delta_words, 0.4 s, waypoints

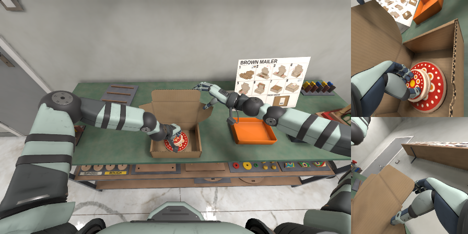R 106 413 421, -66 68 31, -50 -71 50, 81, tips 12 -8 104, 18 86 105, 3 86 105, -10 86 102. L -3 616 343, -1 100 0, -57 0 -82, 29, tips 13 -18 104, 18 -60 105, 3 -60 105, -11 -61 102. Base. Head 0 52. Camera 1467, 0 79 61, 100 0 0

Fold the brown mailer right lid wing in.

R right 0 close 1t500500500i500500500m500500500r500500500 L left 2 down 15 near 1 tipaway 0 open 4t500501500i500497501m500499501r500500500 B500500500 E500499
